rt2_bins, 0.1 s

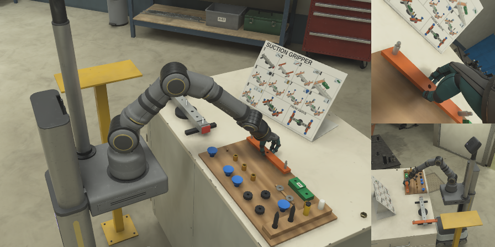R 573 -131 937, 0 0 -100, 100 2 0, 25, tips 13 20 104, 20 57 106, 5 57 105. Base. Camera -215 -1050 1885, 35 74 -57, 90 -43 1

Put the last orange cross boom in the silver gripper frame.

0 124 135 140 129 127 141 224 128 128 128 128 128 128 128 128 128 128 128 128
